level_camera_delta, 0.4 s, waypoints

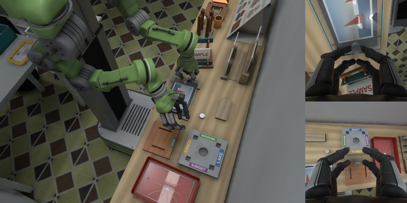R 18 795 367, 45 82 -35, -43 -15 -89, 32, tips 19 -24 147, 18 23 147, -18 24 147, -18 -23 147. L 69 936 675, 3 100 4, -81 0 58, 19, tips 19 17 147, 18 -18 146, -18 -8 143, -18 8 144. Base. Camera 986, -10 86 50, 99 11 0

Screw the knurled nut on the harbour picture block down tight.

R499500500500500500501t500501500i500500500m500500500r500500500 L508500484500613500485t499497499i502505499m500495502r500504502 B500500500
